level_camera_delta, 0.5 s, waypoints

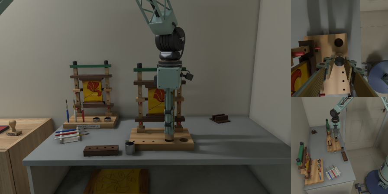R 91 311 806, 0 100 0, -22 0 -97, 34. Base. Camera 402, 0 23 97, 100 2 0

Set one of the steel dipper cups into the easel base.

R499506500500500500490 B500500500
